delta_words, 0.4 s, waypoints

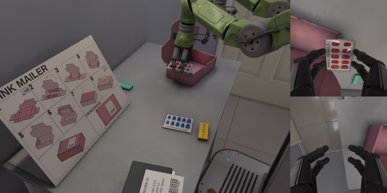R 358 492 1198, 0 100 0, -56 0 -83, 50, tips 19 -33 147, 18 33 147, -18 33 147, -18 -34 147. L 152 507 906, -5 100 1, -38 -1 -92, 68, tips 19 44 146, 18 -41 146, -18 -41 146, -18 43 146. Base. Camera 612, 0 60 80, 100 0 0

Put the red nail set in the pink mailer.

R right 0 open 1t500499500i500500500m500500500r500500500 L right 51 away 69 cw 18 close 14t500490499i500519497m500520497r500478496 B500500500
